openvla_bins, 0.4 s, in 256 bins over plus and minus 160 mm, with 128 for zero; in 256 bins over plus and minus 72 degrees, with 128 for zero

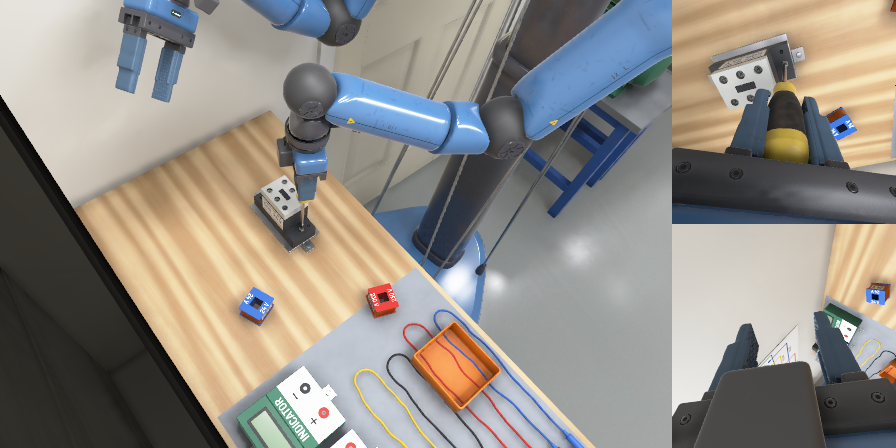R -270 -193 720, -29 94 16, 41 -3 91, 56. L -56 -68 895, -9 52 85, 22 84 -50, 30. Base. Camera 911, 9 -53 -85

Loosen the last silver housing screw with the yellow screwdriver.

128 128 128 128 128 128 151 128 128 128 120 173 200 1 128 128 128
